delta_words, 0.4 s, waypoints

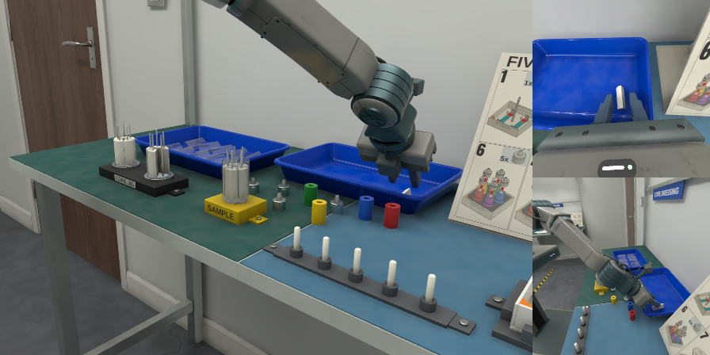R 246 251 770, 38 72 58, 83 1 -56, 30. Base. Camera 304, 1 31 95, 100 -2 0

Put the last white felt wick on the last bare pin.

R left 1 down 28 ccw 1 close 8 B500500500
